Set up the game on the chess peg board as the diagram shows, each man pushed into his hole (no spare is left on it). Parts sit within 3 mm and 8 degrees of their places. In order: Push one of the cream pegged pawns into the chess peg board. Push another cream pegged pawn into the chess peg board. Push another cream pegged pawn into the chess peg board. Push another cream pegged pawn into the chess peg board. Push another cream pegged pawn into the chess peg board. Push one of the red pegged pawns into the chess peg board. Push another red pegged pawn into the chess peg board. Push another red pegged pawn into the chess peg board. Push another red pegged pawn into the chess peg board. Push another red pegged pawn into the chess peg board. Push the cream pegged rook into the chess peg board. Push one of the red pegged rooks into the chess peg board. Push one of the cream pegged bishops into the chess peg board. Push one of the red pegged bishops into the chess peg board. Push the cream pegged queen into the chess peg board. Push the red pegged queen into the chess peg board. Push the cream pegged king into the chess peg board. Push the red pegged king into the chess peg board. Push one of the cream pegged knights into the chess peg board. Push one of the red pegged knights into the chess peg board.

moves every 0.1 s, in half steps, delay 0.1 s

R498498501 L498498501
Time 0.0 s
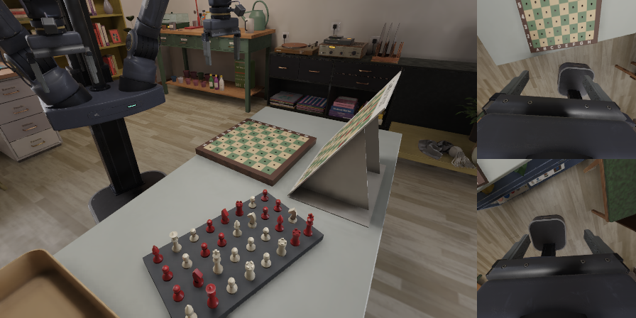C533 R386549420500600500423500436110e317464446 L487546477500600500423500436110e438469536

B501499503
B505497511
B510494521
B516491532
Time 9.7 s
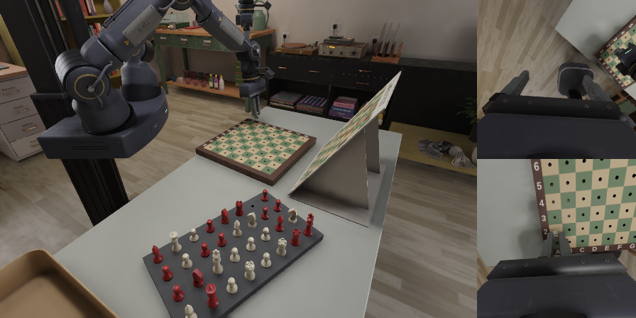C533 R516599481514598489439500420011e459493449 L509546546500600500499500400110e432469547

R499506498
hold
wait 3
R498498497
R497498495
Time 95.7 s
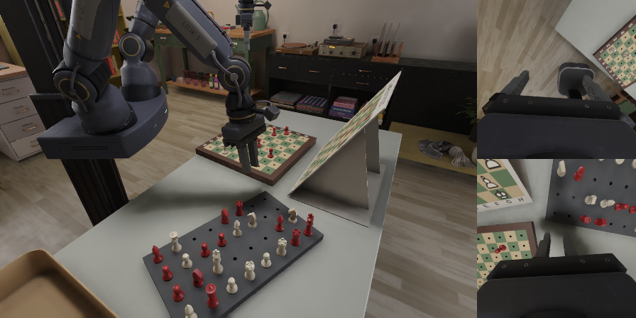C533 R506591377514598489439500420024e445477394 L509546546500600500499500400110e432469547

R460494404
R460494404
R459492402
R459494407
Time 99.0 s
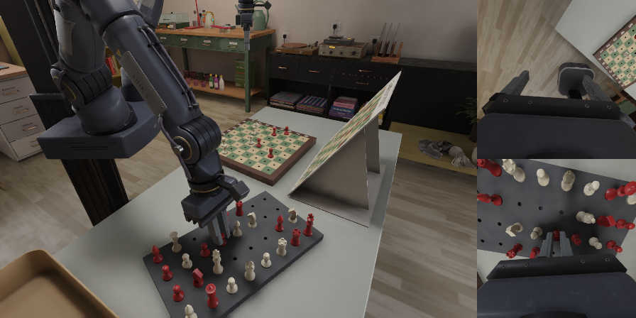C533 R490608339514598490440500420012e441488371 L509546546500600500499500400110e432469547

hold
R498496501
R498484501
R498470501
R500448507e475472510
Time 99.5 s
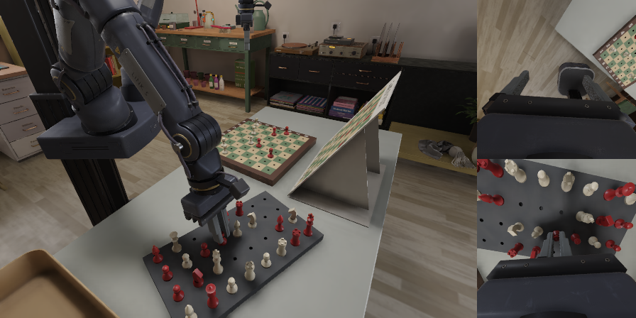C533 R491606339514598489440500420011e441488371 L509546545500600500499500400110e432469547

R504430519
R509430548
R515444577
R520466596
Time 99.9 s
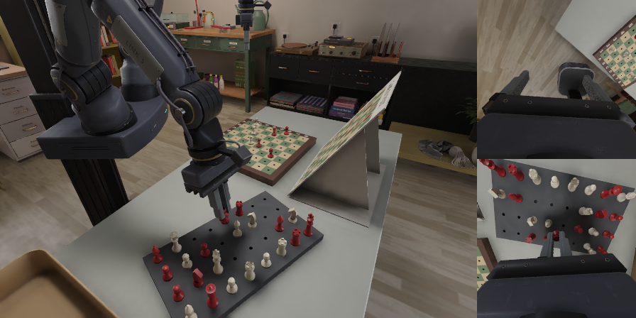C533 R492593346514598489440500420011e435480376 L508546545500600500499500400110e432469547

R522486604
R522502609
R524508608
R524510608
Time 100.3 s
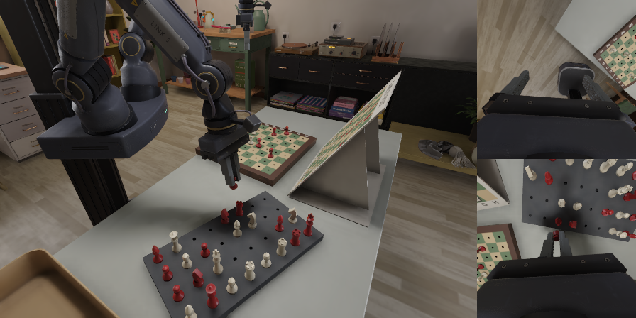C533 R497591368514598489439500420011e437475386 L509546546500600500499500400110e432469547

R523508606
R522508604
R521508607
R522508609
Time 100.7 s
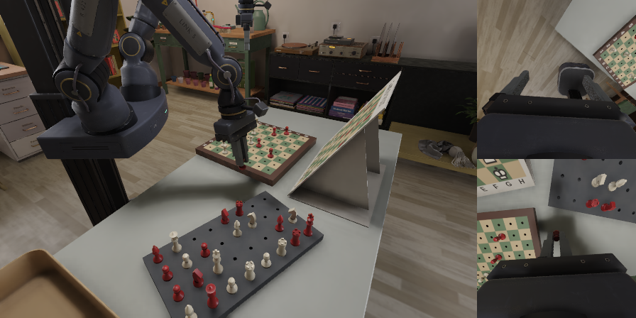C533 R503593394514598489439500420011e445475402 L509546546500600500499500400110e432469547

R523510603
R518520585
R509530555
R506528525
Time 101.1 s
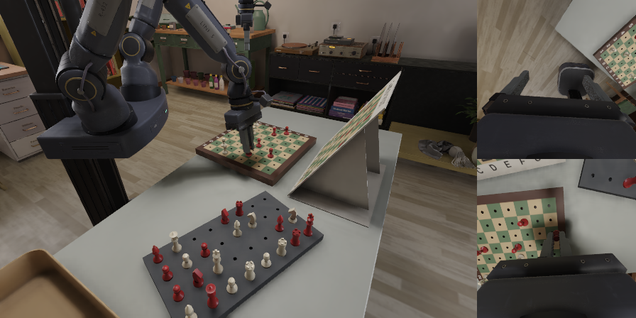C533 R507597411514598489439499420011e450476411 L509546546500600500499500400110e432469547

R502518506
R497508500
R497502500
hold
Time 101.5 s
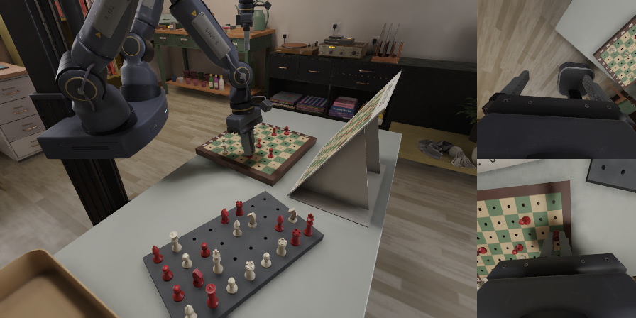C533 R508600413514598489439500420011e453479414 L509546546500600500499500400110e432469547

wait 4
R498498497
hold
hold
hold
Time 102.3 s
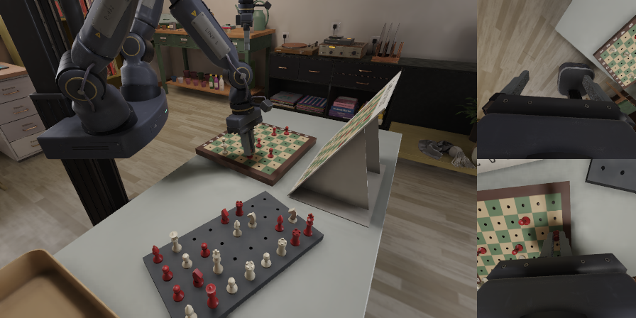C533 R508600413514598489440500420011e453479414 L509546546500600500499500400110e432469547

R498508501
R498516501
R500520500
R500518500
R497516500
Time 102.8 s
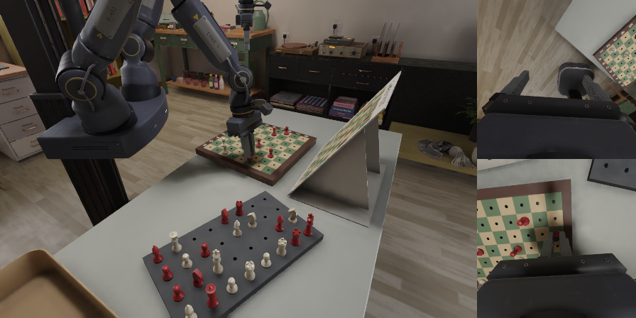C533 R508603413514598489440500420011e455481415 L509546546500600500499500400110e432469547

R497516500
R499522498
R499526498
R499524498
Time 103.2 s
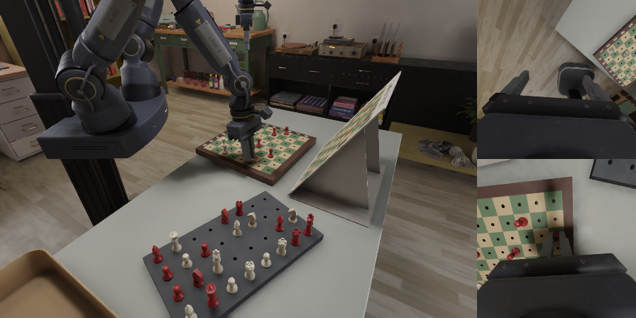C533 R508606413514598489440500420011e457482415 L508546546500600500499500400110e432469547

hold
hold
hold
R499514498
R497506500500500500513
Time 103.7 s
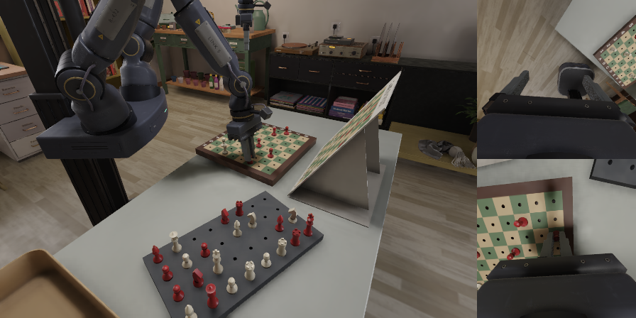C533 R508606413514598489440500420011e457482415 L508546546500600500499500400110e433469547

R497504500
hold
hold
hold
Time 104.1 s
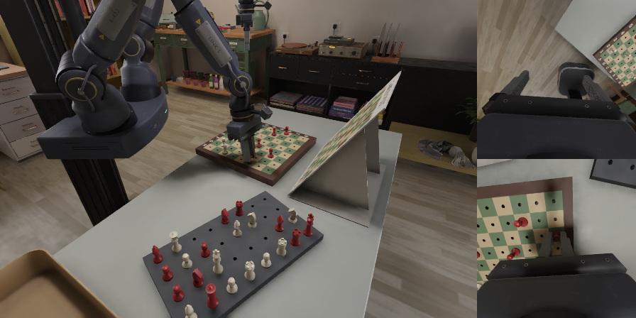C533 R508606413514598489440500420022e457482416 L509546546500600500499500400110e432469547

R497496500
R497494500
R498484501
R499472498
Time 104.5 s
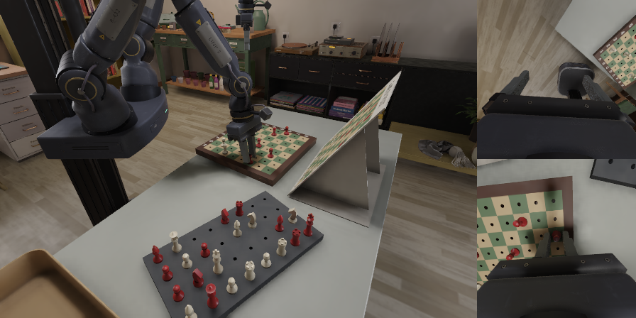C533 R508606413514598489440500420024e457482416 L509546546500600500499500400110e432469547

R500454486
R504442468
R510448437
R515464409
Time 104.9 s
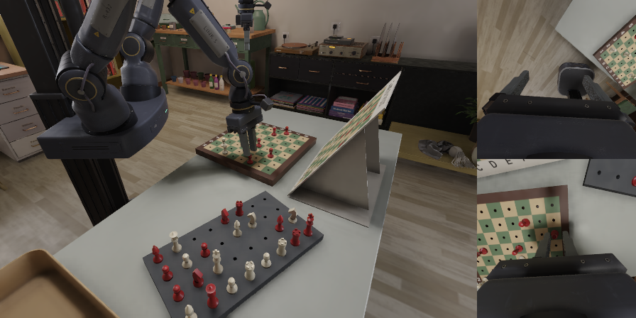C533 R508597410515598489440500420024e451478412 L509546546500600500499500400110e432469547

R516480394
R516490394501500502503e497516433
R518492390e500522434
R516494394
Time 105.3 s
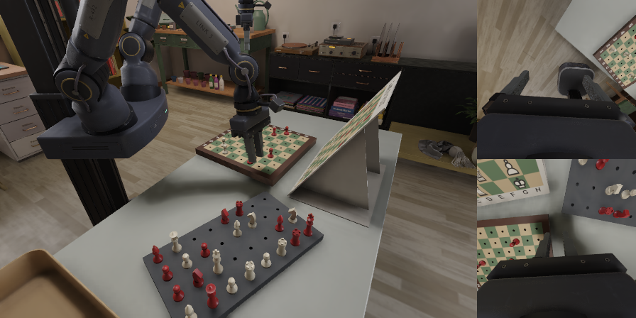C533 R512592389514598490440500420024e449478399 L509546546500600500499500400110e432469547

R516494394
R518494393
R519494394
R517494395499500498500
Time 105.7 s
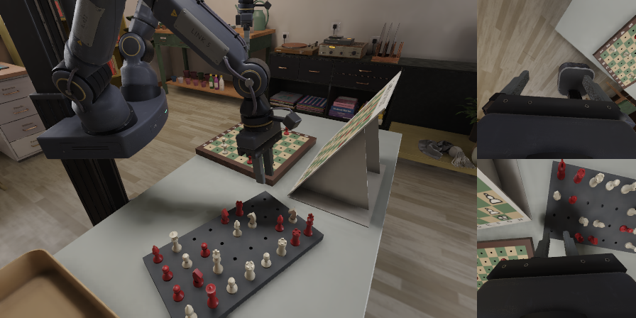C533 R516591366513599490440500420027e449483387 L509546546500600500499500400110e432469547

R516494394
R516494396
R514500408
R512506426
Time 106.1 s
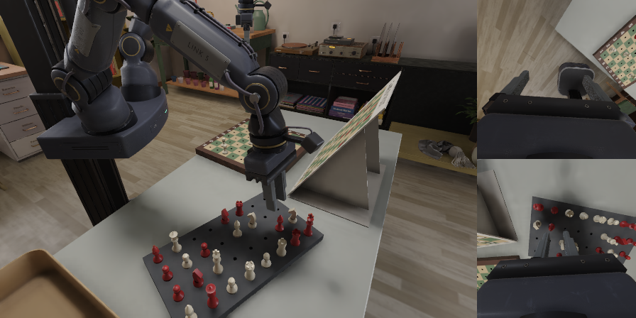C533 R520590343514599490440500420027e450492377 L509546546500600500499500400110e432469547

R506514457
R502518482
R499512496
R500504500
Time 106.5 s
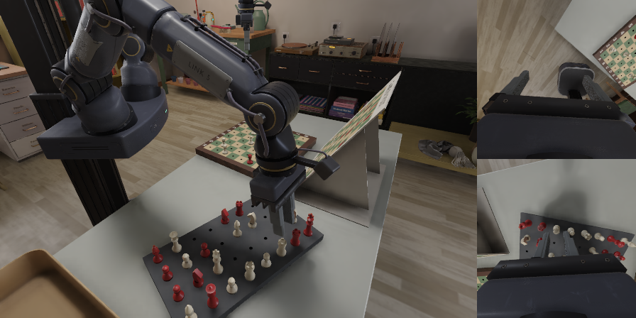C533 R522593332514599490440500420027e452499372 L509546545500600500499500400110e432469547

hold
hold
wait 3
R498498504
hold
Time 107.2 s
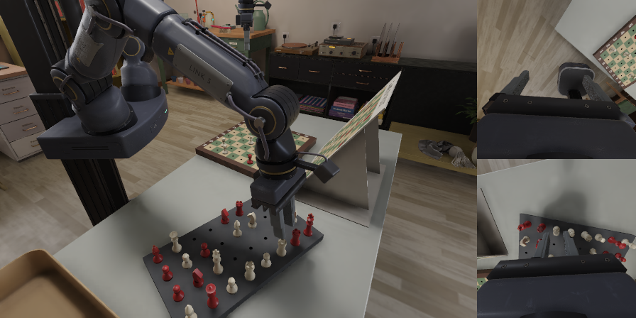C533 R522594332514598489440500420027e453499372 L509546545500600500499500400110e432469547

hold
hold
R498516501
R497534502
R497550502
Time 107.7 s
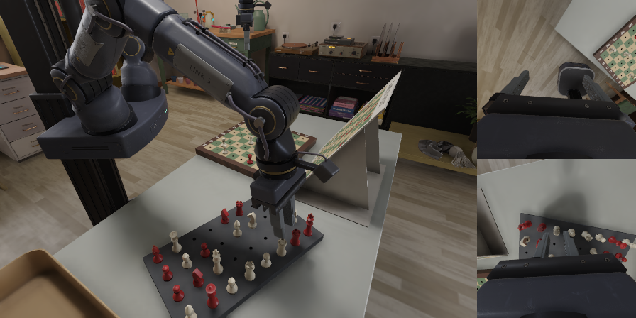C533 R522595332514598489440500420027e453500372 L509546546500600500499500400110e432469547

R498552501
R498542501
R498524501
R498508501
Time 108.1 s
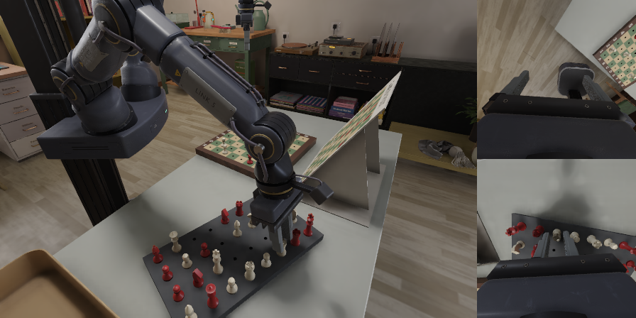C533 R522605333514598490440500420027e455505371 L509546545500600500499500400110e432469547

hold
R498498501
R498498501500500500473
hold
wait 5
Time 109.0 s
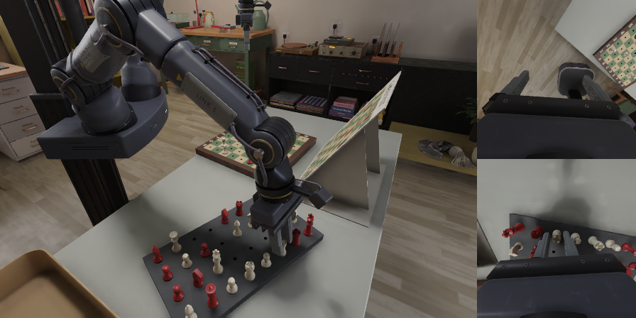C533 R522607333514598490440500420027e456506371 L509546545500600500499500400110e432469547

hold
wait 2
R498490501
R498478501
R496458505
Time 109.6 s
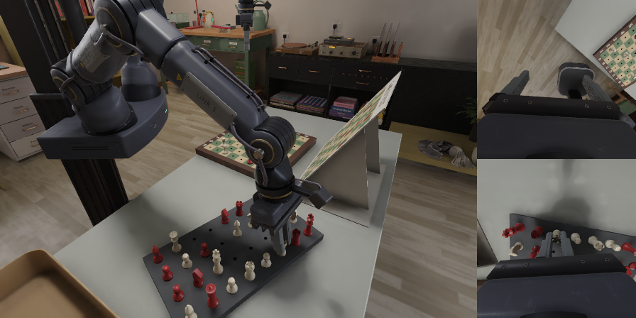C533 R522606333514598490440500420015e456506371 L509546545500600500499500400110e432469547

R495436511
R491424533
R486430564
R480446590
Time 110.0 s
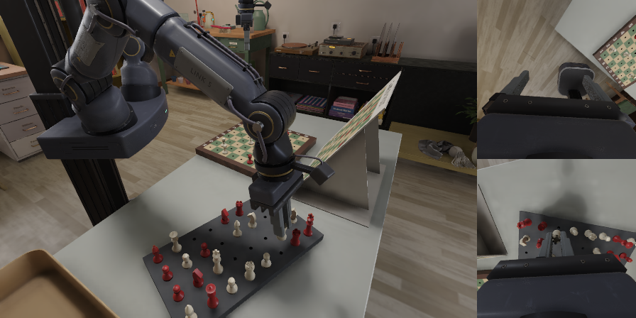C533 R521594336514598489440500420015e452497374 L509546545500600500499500400110e432469547

R476470602
R476486609
R476496612
R475500608
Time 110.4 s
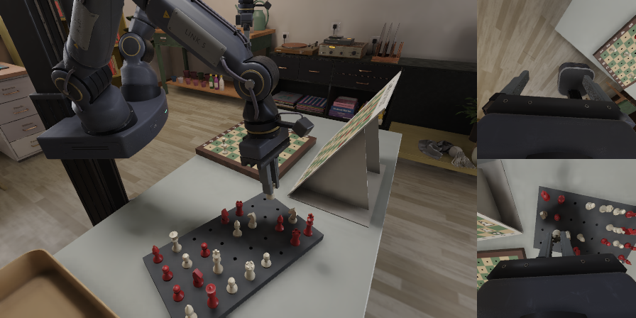C533 R517587357514598489440500420015e447484384 L509546546500600500499500400110e432469547

R476500612
R475498610
R475498610e494478543
R476498612
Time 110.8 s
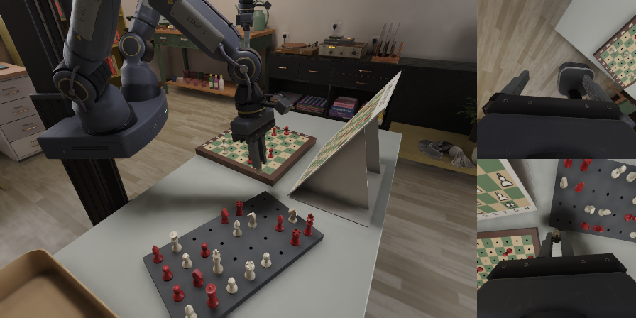C533 R512587380514598489439500420015e445477395 L509546546500600500499500400110e432469547

R476500612
R476502609
R475500608
R473500612
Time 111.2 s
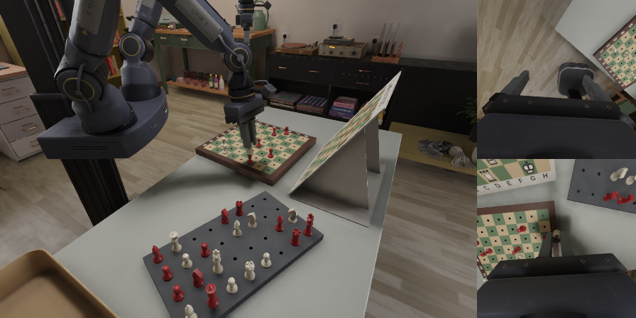C533 R507587404514598489439500420015e444473405 L509546546500600500499500400110e432469547

R474498613
R476500609
R475500608
R473500609
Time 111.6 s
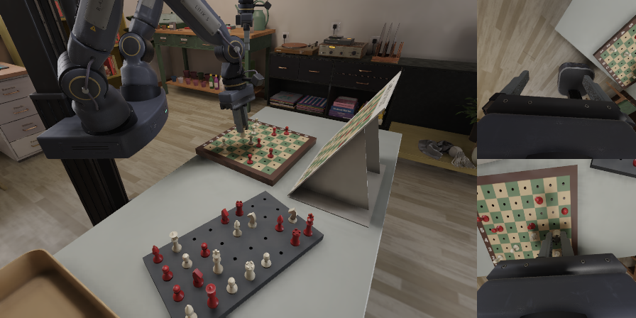C533 R502587432514598489439500420015e443471422 L509546546500600500499500400110e432469547

R476498609
R476506609
R476518605
R479532585
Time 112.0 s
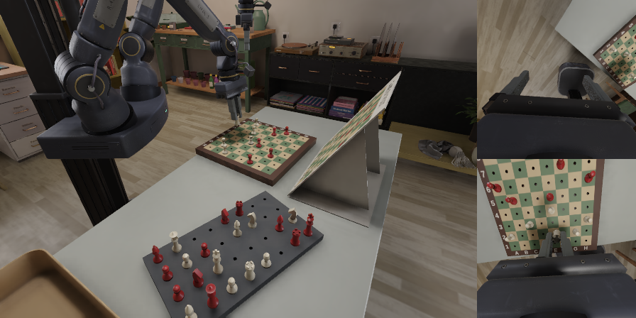C533 R497588452514598489439500420015e443472433 L509546546500600500499500400110e432469547

R486546554
R494548526
R497534507
R499516498
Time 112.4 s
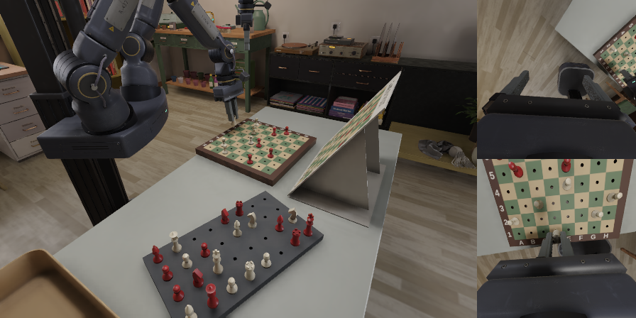C533 R494597466514598489439499420015e446477445 L509546546500600500499500400110e432469547

hold
hold
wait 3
R498498497
hold
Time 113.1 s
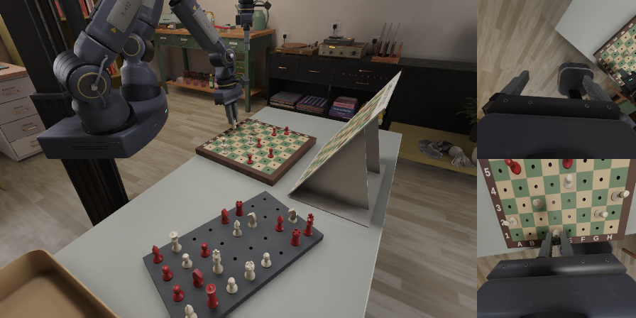C533 R494599466514598489440500420015e446478446 L509546546500600500499500400110e432469547

hold
R499500498
hold
R499500498
R500508500e510508498
R500516500
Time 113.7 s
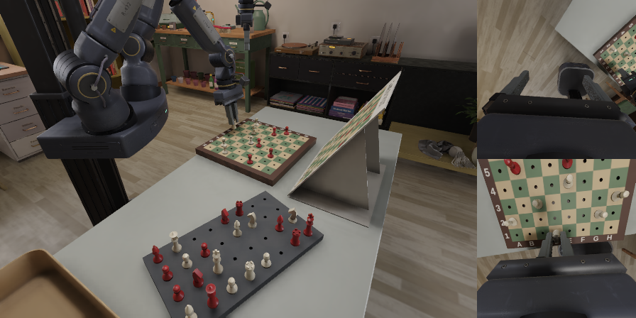C533 R495600466514598489440500420015e447479446 L509546546500600500499500400110e432469547

R500518500
R499518498
R499516498
R498516497
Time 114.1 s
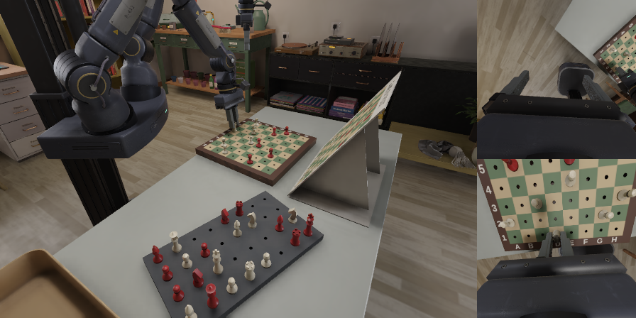C533 R495603466514598490440500420015e449481447 L509546546500600500499500400110e432469547

R499522496
R499524496
R499526496
hold
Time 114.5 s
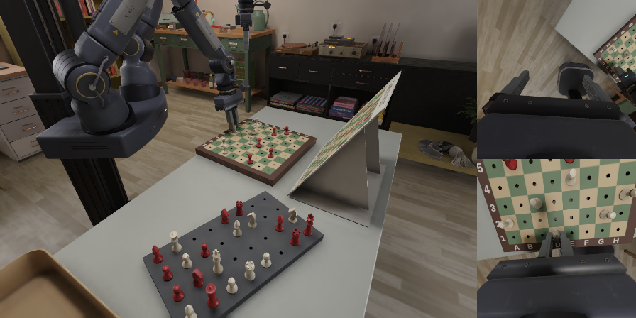C533 R495604466515598490440501420015e449482448 L508546546500600500499500400110e432469547

hold
hold
R499514496
R498506497500500503511
R498504497
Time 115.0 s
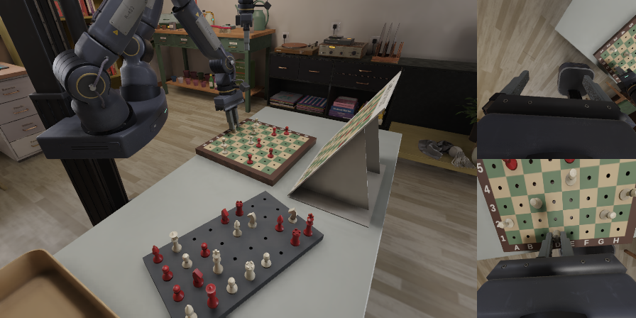C533 R495604466514598490440501420015e449482448 L509547546500600500499500400110e433469547

hold
hold
R499500498
hold
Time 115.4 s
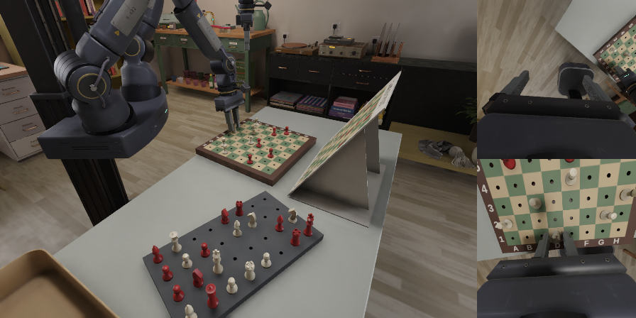C533 R495605466514599489440500420026e450482448 L509546546500600500499500400110e432469547

R497494500
R497486500
R498472497
R499452488
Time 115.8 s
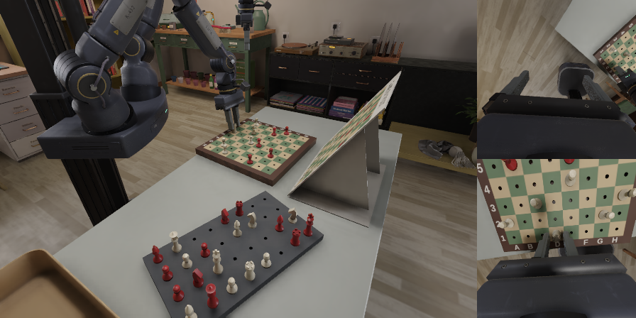C533 R495603466514598489440500420026e449481447 L509546546500600500499500400110e432469547

R501440473
R501454438
R502476408
R505488392
